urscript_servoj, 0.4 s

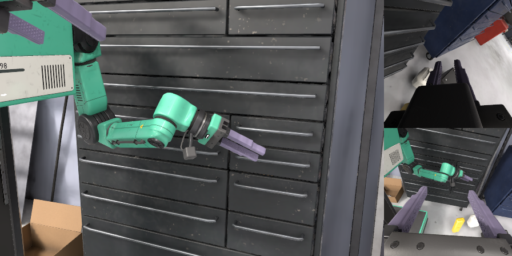R joints 37 58 -9 83 -48 103 -70, 399 -208 366, -7 94 -33, 99 9 5, 80. L joints -1 12 -21 108 -39 -61 104, 549 248 102, 82 36 -45, 58 -48 66, 24. Torso joints 584. Camera 720 -564 351, -38 90 -22, 92 39 1
servoj([0.6465, 1.0067, -0.1557, 1.4466, -0.8371, 1.8038, -1.2259]) # right
rq_move(0) # right
servoj([-0.0157, 0.2039, -0.3682, 1.8802, -0.6723, -1.0585, 1.8124]) # left
rq_move(179) # left
set_torso([0.584])

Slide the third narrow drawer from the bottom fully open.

servoj([0.0619, 0.2596, -0.4419, 1.8211, -0.6622, -1.1588, 1.5802]) # left
